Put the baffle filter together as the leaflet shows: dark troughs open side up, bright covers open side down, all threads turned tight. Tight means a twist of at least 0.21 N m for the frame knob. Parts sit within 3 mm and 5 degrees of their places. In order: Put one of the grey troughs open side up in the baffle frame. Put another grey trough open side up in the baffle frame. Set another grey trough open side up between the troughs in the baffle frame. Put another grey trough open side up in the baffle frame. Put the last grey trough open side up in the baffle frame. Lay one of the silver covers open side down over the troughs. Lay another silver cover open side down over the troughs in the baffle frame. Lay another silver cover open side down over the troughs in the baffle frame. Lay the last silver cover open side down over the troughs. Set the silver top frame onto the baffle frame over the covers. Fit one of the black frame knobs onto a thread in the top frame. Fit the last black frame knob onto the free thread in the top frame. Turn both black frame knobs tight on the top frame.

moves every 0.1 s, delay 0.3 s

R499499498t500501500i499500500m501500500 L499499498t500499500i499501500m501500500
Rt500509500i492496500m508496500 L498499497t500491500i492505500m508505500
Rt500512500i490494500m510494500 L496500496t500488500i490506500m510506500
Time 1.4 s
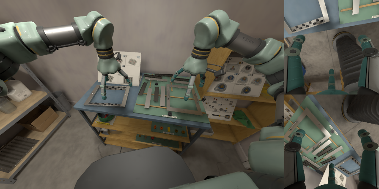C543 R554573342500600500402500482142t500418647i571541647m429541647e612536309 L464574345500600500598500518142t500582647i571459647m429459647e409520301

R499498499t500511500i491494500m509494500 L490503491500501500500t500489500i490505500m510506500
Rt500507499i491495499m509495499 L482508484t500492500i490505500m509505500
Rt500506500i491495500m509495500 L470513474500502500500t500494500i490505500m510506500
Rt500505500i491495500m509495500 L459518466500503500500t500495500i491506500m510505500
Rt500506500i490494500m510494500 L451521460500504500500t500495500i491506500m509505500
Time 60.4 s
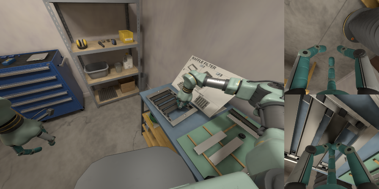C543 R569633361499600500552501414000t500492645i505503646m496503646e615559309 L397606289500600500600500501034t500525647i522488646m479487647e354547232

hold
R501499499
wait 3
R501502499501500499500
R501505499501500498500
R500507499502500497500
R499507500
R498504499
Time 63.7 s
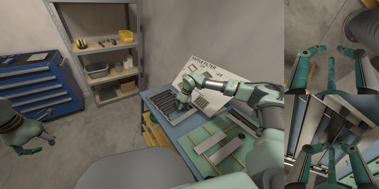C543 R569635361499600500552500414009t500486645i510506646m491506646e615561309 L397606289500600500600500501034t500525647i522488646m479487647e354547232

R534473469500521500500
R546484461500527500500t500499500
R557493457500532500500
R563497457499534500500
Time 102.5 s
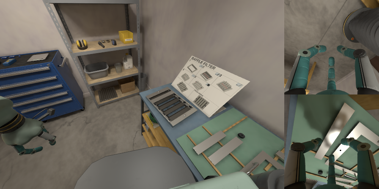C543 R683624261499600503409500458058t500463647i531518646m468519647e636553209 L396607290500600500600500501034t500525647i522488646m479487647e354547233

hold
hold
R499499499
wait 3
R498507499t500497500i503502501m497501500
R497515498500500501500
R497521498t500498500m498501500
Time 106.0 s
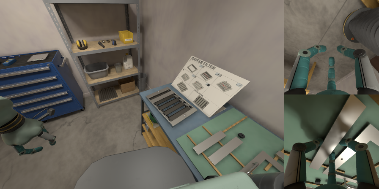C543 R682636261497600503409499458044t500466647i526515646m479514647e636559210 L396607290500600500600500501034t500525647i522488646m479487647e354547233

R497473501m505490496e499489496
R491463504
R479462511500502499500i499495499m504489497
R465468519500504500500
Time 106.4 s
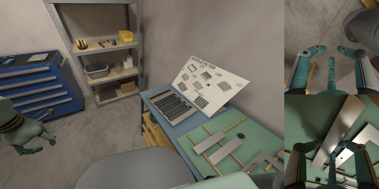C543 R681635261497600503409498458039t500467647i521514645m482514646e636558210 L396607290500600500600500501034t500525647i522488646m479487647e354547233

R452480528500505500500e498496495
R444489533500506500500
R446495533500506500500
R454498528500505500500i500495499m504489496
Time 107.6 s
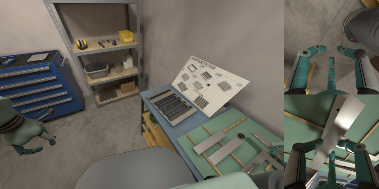C543 R652620279498600503405499468039t500466647i522513645m481512646e636553210 L396607289500600500600500501034t500525647i522488646m479487647e354547233

Rt500512496i501494499m503490497 B506510484
B511517472
B516523462
B520529451
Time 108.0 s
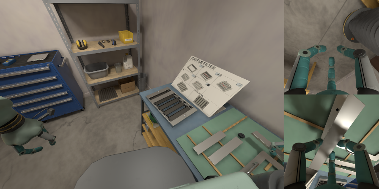C543 R652620279498600503405499468039t500465647i522513645m481512646e636554209 L396607290500600500600500501034t500525647i522488646m479487647e353547234

B524534442
B528539435
B530542429
B532544424
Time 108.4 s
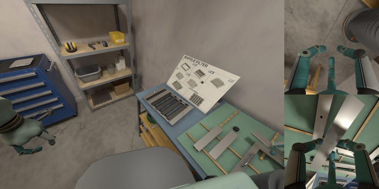C542 R651620279498600503405499468039t500465647i522512645m481512646e635553210 L396607290500600501600500501034t500525647i522488646m479487647e353547233

B534545422
B534546421
B533546421
B532545423
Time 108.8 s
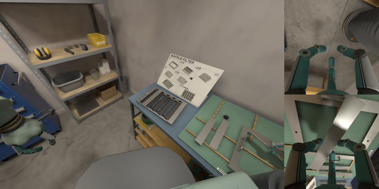C542 R652620279498600503405499468039t500465647i522512645m481512646e636554210 L396607290500600501600500501034t500525647i522488646m479487647e354547234

B531542428
B528538435
B524534442
B520530450
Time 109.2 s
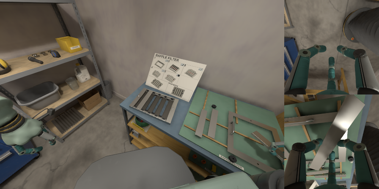C543 R652620279498600503405499468039t500465647i522512645m481512646e637554210 L396607290500600500600500501034t500525647i522488646m479487647e354547234

B517524460
B512517471
B507510482
hold
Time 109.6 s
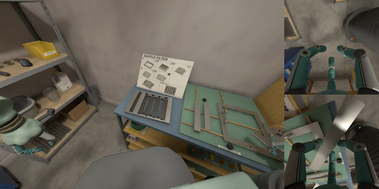C543 R652620279498600503405499468039t500465647i522512645m481512646e637554209 L397607289500600500600500501034t500525647i522488646m479487647e355547233

hold
hold
hold
hold
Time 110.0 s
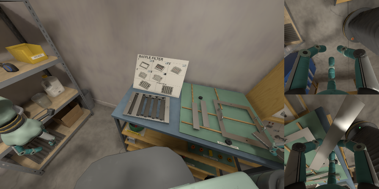C543 R653620279498600503405499468039t500465647i522512645m481512646e637554209 L397607289500600500600500501034t500525647i522488646m479487647e355547233

hold
hold
hold
hold
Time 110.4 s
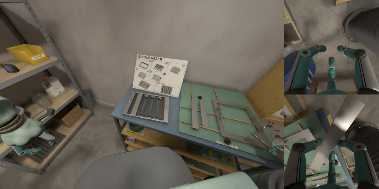C543 R652621279498600503405499468039t500465647i522512645m481512646e636554210 L396607290500600501600500501034t500525647i522488646m479487647e354547234

R498499500
R493499503
R483498510500502500500
R471498516500503500500
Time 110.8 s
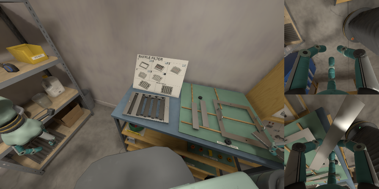C543 R652620279498600503405499468039t500465647i522512645m481512646e636554210 L396607289500600500600500501034t500525647i522488646m479487647e354547233

R456498525500505500500
R445499532500506500500e510508531
R437499537500507500500e511511542
R433499539500507500500e512510551
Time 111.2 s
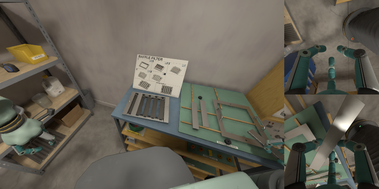C543 R648620281498600503405499469039t500465647i522512645m482512646e637554212 L396607290500600500600500501034t500525647i522488646m479487647e354547233

R432497540500507500500e510506562
R432498540500507500500e507503571
R432497540500507500500
R431498540500507500500
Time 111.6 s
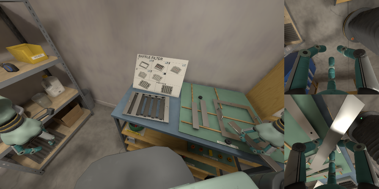C543 R626620295499600503403499477039t500465647i522512645m482512646e641557225 L396606290500600500600500501034t500525647i522488646m479487647e354547233

R431499539500507500500
R431499539500508501500
R431498540500508501500
R431498540500508501500e463488586
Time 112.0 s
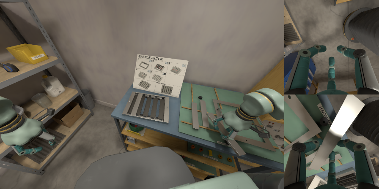C543 R601620310500600502401500485039t500465647i522512645m482512646e643557252 L396607289500600500600500501034t500525647i522488646m479487647e354547233

R431498540500507500500
R432498540500507500500
R432498540500507500500
R431498540500507501500
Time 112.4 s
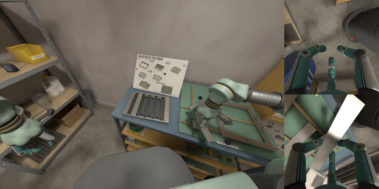C543 R580620323500600502400500493039t500465647i522512645m482512646e634553284 L396607289500600500600500501034t500525647i522488646m479487647e354547233

R431498539500507501500
R432498539500507501500
R432499539500508500500e431501544
R433499540500507500500e429501538
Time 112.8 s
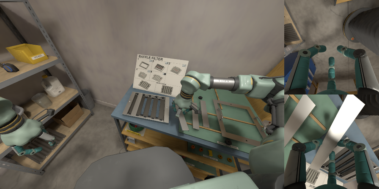C543 R552620340500600501400500504039t500465647i522512645m482512646e615551309 L397607289500600500600500501034t500525647i522488646m479487647e354547232

R435498538501507500500e429499531
R439498536501506501500e433503524
R447499531501506501500
R457500526500505501500
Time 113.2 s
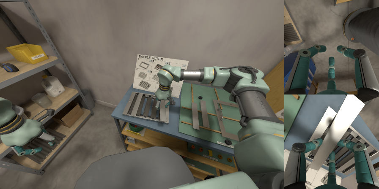C543 R527621354500600500401500513039t500465647i522512645m482512646e591552326 L397607289500600500600500501034t500525647i522488646m479487647e354547232

R469507518
R479512512501502500500
R489516507501501500500
R496517503
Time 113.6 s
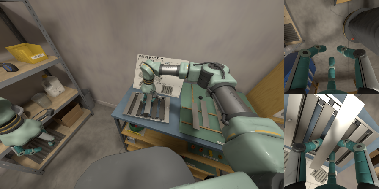C543 R507621367500600500402500520039t500465647i522512645m482512646e569552333 L397607289500600501600500501034t500525647i522488646m479487647e355547232

R500515500
R501511499
R501508499
R501506499
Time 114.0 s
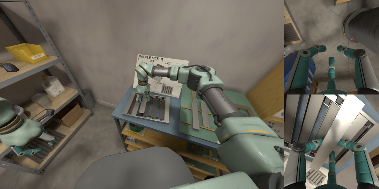C543 R501626370500600500402500522039t500465647i522512645m482512646e561556334 L397607289500600500600500501034t500525647i522488646m479487647e355547232

R501504499
R501503499
R501502499
R501501499
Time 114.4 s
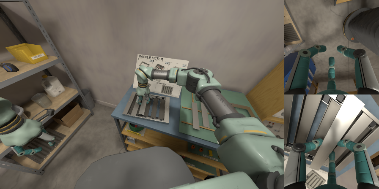C543 R501630370500600500402500522039t500465647i522512645m482512646e561559334 L397607289500600500600500501034t500525647i522488646m479487647e355547232

hold
hold
R501499499
hold
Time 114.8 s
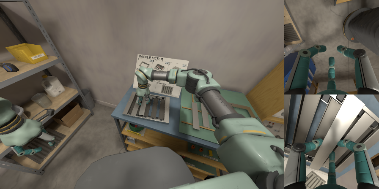C543 R501632370500600500402500522039t500465647i522512645m482512646e561560334 L397607289500600500600500501034t500525647i522488646m479487647e355547232

hold
hold
R502498499
R503498499
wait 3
R502502499501501499500
R502505499502502498500
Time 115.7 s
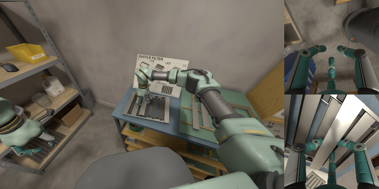C543 R501632370500600500402500522039t500465647i522512645m482512646e561560334 L397607289500600500600500501034t500525647i522488646m479487647e355547232

R502507498502502498500
R501506498502502498500
R501504497
R500502495
R501502496499500500500
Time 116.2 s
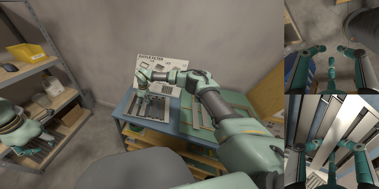C543 R502634370502600502403501524039t500465647i522512645m482512646e561561334 L397607289500600500600500501034t500525647i522488646m479487647e355547232

R501504497497500501500
R501505498496500501500
R501505498496500501500
hold
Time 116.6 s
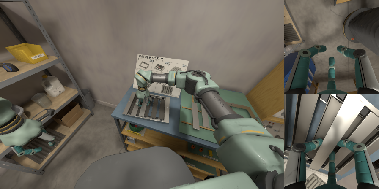C543 R502635370503600503403502525039t500465647i522512645m481512646e560561334 L397607289500600500600500501034t500525647i522488646m479487647e355547232

hold
hold
hold
R502500497t500507498i501498500m502495499
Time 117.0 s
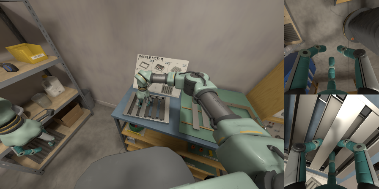C543 R502637370502600499403502525039t500465647i522512645m481512646e559563334 L397607289500600500600500501034t500525647i522488646m479487647e355547232

Rt500499500i500499500m501500500
R503500497t500498500i502501500m499501500
Rt500497500i503501500m497501500
R504499497t500497500i505501500m496501500
R504499498t500497500i508503501m491503500
Rt500500499i509504501m487504500
R503498499t500502500i509504501m487503500
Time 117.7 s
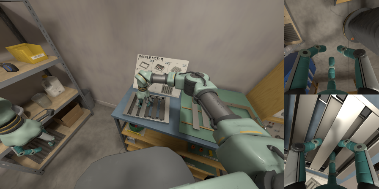C543 R502637370502600498403502525043t500463647i523514645m480515646e560563334 L397607289500600500600500501034t500525647i522488646m479487647e355547232

R503494499i506503501m490502500
R502487499i501501501m493501500
R503475499i499499500m496500500
R506464498i498499500m499499500
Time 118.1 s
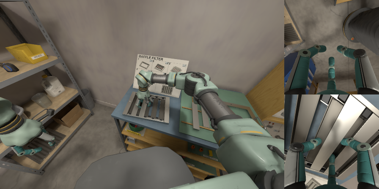C543 R503637369502600498403503525057t500461646i530518646m470519646e560563334 L397607289500600500600500501034t500525647i522488646m479487647e355547232

R516460495m504499500
R528465492500501500500m505499500
R545476488500502500500m505499500
R558486484
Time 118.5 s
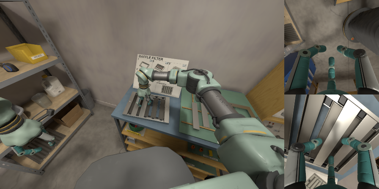C543 R503630369502600498403502525063t500463647i533519646m462520646e562559334 L397607289500600500600500501034t500525647i522488646m479487647e355547232

R569494481500502501500
R574497480501502501500
R576499479
R576499479500502500500
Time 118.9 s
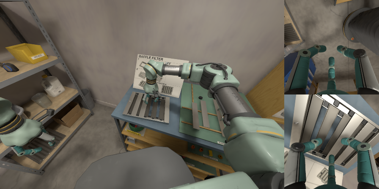C543 R514621367502600499403502526059t500463647i532519646m467519646e577552331 L397607289500600500600500501034t500525647i522488646m479487647e355547232

R576499479500502500500
R575499480500502500500
R573499480500502500500
R570499481500502500500e543497456 Le500499502
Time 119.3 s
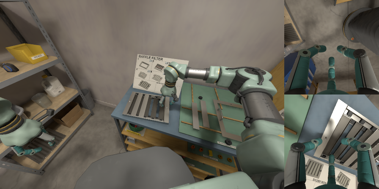C543 R543620359501600500404501528058t500463647i532519646m468519646e601552320 L397607289500600500600500501034t500525647i522488646m479487647e354547232

R564499482
R555499484500501500500
R542500488500501499500
R531502491500501499500
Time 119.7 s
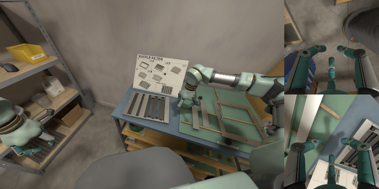C543 R570620352500600500405500531058t500463647i532519646m468519646e620552304 L396607289500600500600500501034t500525647i522488646m479487647e354547232

R519507495
R510511497
R504511498
R501507498
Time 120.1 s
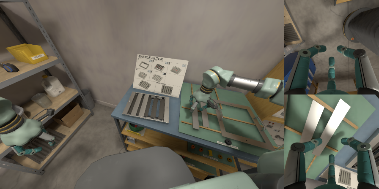C543 R586621348501600500405500532058t500463647i532519646m468519646e629552292 L396607289500600500600500501034t500525647i522488646m479487647e354547232

hold
R500500499
hold
hold
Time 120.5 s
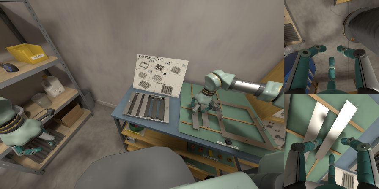C543 R589625347501600500405501532058t500463647i532519646m468519646e630553291 L396607289500600500600500501034t500525647i522488646m479487647e354547232

hold
hold
R498499499
hold
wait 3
